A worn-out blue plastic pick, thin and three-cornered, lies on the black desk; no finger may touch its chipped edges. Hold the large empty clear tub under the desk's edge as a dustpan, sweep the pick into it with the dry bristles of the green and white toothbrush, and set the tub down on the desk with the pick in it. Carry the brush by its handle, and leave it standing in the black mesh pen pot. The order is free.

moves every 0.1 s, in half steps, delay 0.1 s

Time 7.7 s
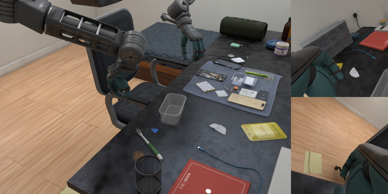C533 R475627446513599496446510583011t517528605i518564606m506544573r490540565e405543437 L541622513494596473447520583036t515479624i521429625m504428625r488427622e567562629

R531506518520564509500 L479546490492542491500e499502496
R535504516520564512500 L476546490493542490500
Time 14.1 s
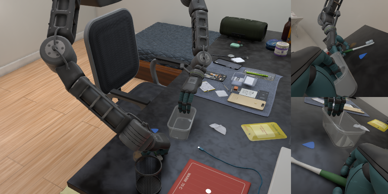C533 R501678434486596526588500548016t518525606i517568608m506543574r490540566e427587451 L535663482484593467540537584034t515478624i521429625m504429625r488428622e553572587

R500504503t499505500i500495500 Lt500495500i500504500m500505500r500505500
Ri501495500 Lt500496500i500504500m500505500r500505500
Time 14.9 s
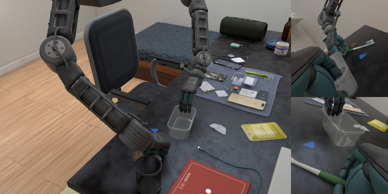C533 R501678434486596526588500548005t518531606i518558608m506543574r490540566e427587451 L535663482484593467540537584013t515468624i521438625m504441626r488440622e553572587

Rt500505497i501495496m500500497r500500497 Lt500496500i500505500m500505500r500505500
Rt501508496i502492495 Lt499496500i500505500m500506500r500506500
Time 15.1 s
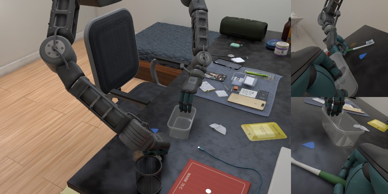C533 R501678434486596526588500548003t518532606i519558607m506544573r490540565e427587451 L535663482484593467540537584007t516465624i521442625m504445626r488444622e553572587

Rt500507497m500500497r500500497 Lt499495500i500505500r500505500
R500502503t500508497i501491496m500500497r500500497 Lt500495500i500505500
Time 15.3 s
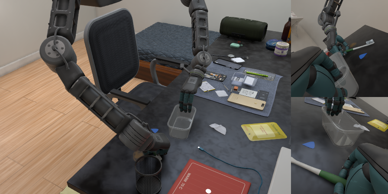C533 R501678434486596526588500548002t518533605i519558607m506544572r490540563e427587451 L535663482484593467540537584003t515463625i521444626m504447626r487447622e553572587

Rm500500497r500500497 Lt500499500i500503500r500501499
Rm500500497 Lt501492497i500504498m500503498r500502499
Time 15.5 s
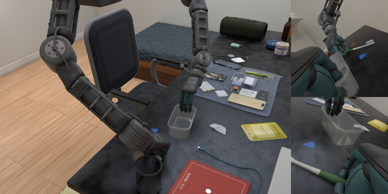C533 R501678434486596526588500548002t518534606i518558607m506544570r490540562e427587451 L535663482484593467540537584002t515463625i521445626m504448626r487448622e553572587

Ri502491496m500500497r500500497 Lt501486494i499507496m500505497r500503499
Lt502482493i499509496m500505497
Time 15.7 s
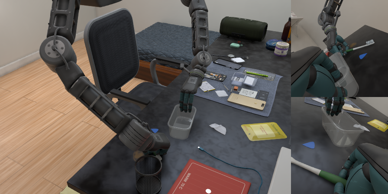C533 R501678434486596526588500548002t518534606i518558607m506544568r490540560e427587451 L535663482484593467540537584000t515463625i521446626m504449626r487448622e553572587

Rm500500497r500501497 Lr501503499
Lm501505498r501503499
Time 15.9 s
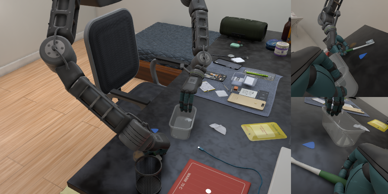C533 R501678434486596526588500548002t518534606i519558608m506544567r490540558e427587451 L535663482484593467540537584000t516461624i520446625m504449625r487449622e553572587

R500502503m500500497 Lt501484494
R500492503m500501498r500501499 L500490500
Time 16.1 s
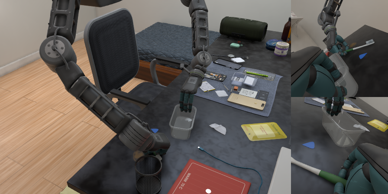C533 R501678434486596526588500548002t518534606i519558608m506544565r490541557e427587451 L535663482484593467540537584000t516461624i520446625m504449625r488449622e553572587

R498480504 L500478500
R499460501t501506496i501492496m500501499r500501499 L503464500
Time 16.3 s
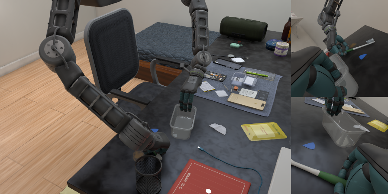C533 R501677434486596526588500548002t518534606i519557608m506544564r490542557e426587451 L534662482484593467540537584000t516461624i520446625m504449625r488450622e553571587

R501446499t500503498i500495498r499501499e471478487 L501456499
R501444499t500502498i500496498e472478488 L501458499
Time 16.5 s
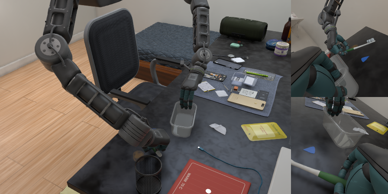C533 R501671434486596526588500548003t518534606i519557608m506545563r490542556e422583449 L535657483484593467540536584000t516461624i520446625m504449625r488450622e556567588

R500454500500498500500 L500470500
R499472501r500500501 L501484501
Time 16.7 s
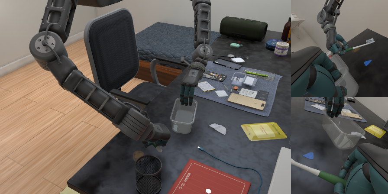C533 R501666434486596525588500548003t518534606i519558608m506545563r489543556e420581448 L535653483484593467540536584000t516461624i520446625m504449625r488450622e558564589

Rm500500501
L500498500
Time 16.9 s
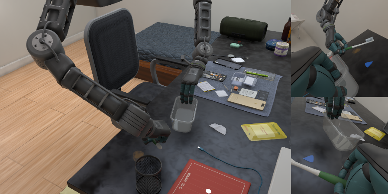C533 R501665434486596525588500548003t518534606i519558608m506545563r489543556e419581448 L535653483484593467540536584000t516461624i520446625m504449625r488450622e558564589

hold
L497500500t499484494
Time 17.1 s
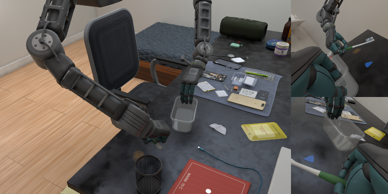C533 R501665434486596525588500548003t518534606i519558608m506545564r489543557e419581448 L535653483484593467540536584000t516461624i520446625m504449625r488450622e558564589

L484500507
L466500519499496501500
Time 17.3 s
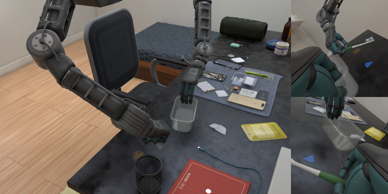C533 R501665434486596525588500548003t518534606i519558608m506545564r489543557e419581448 L534653483484593467540536584000t516461624i520446625m504449625r488450622e558564589

L441502534497494500500
L423502546497492500500
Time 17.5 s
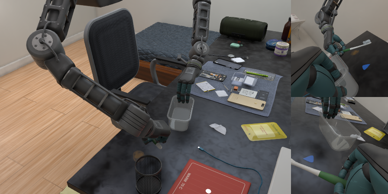C533 R501665434486596526588500548003t518534606i519558608m506545564r489543557e419581448 L528653486485593466538537585000t516461624i520446625m504449625r488450622e559566594

L407502553499490501500
L403502554499490501500
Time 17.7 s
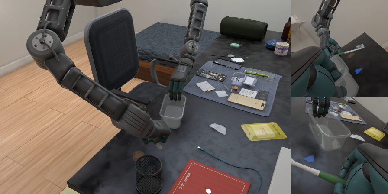C533 R501665434486596526588500548003t518534606i519558608m506545564r489543557e419581448 L522653490486593465536537585000t516461624i520446625m504449625r488450622e560567597

L398502556500490500500
R500498500 L398502556500490500500e475562557
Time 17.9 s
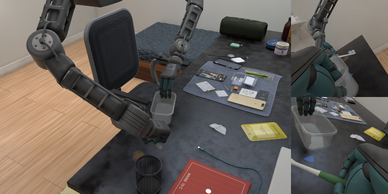C533 R501665434486596526588500548003t518534606i519558608m506545564r489543557e419581448 L509653497487593465532537587000t516461624i520446625m504449625r488450622e558576607

R500492503496500496500 L398500556499490501500e466564557
R498484507489500491500 L398502556497490500500e456568556
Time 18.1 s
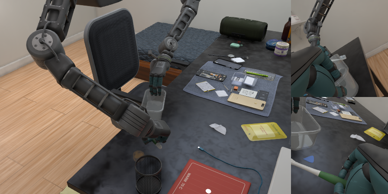C533 R501665434486596525588500548003t518534606i519558608m506545564r489543557e419581448 L502653501488593465530537588000t516461624i520446625m504449625r488450622e557579610

R497474514479500484500 L398502556497490500500e449568554
R497464520474498478500 L398502556499490501500e442566550
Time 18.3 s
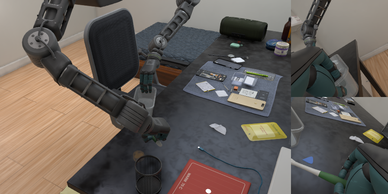C533 R501662435492598518588498548003t518534606i519558608m506545564r489543557e413577447 L489654509490592463526538589000t516461624i520446625m504449625r488450622e550589618

R497458523472498474500 L398506556499490501500e435564548
R498458524471498472500 L403516554500488500500e425562546
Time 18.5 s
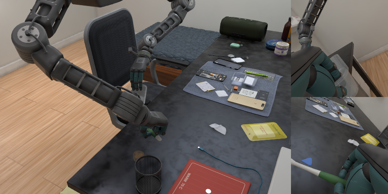C533 R501659436498599511587496549003t518534606i519558608m506545564r489543557e410574447 L481654513491592463523538589000t516461624i520446625m504449625r488450622e547593620

R497462525469498474500t500503498 L413536545500488500500e418558542
R498464527469498474500t500502498 L427556534497490500500e416552534
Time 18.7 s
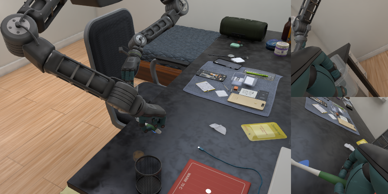C533 R501655438508600500586493550003t518534606i519558608m506545564r489543557e404568446 L472656518492592463519538590000t516461624i520446625m504449625r488450622e540599625

R498466524468498472500 L451578519497492500500
R500470523470498471500 L470588506500494500500
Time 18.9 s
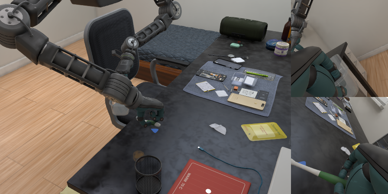C533 R501650441520597486585490552003t518534606i519558608m506545564r489543557e398557444 L464665521494592461515539591000t516461624i520446625m504449625r488449622e527607630

R498474524471498472500 L484594498500494500500
R498476524469498474500 L493592490e435526496
